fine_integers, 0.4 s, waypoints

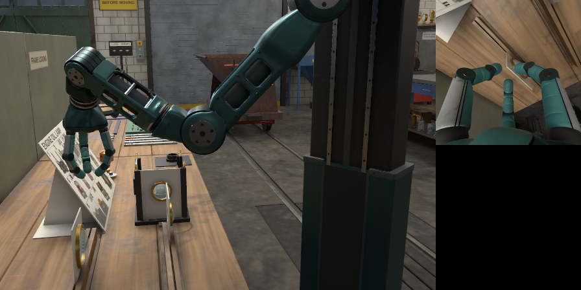R 370 -396 238, 0 0 -100, 34 94 0, 26, tips 0 -21 153, 18 10 153, -18 11 153. Base. Camera 840 472 517, -69 -68 -23, -70 72 -1
36997,-39632,23770,-5470,-30931,51,2586,0,-2142,15257,1814,1047,15253,-1846,1066,15252,0,0,0

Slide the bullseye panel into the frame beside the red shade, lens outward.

44031,-34940,21808,-1924,-31326,-38,2645,0,-2151,15257,1873,1100,15240,-1914,1074,15246,2,0,-2
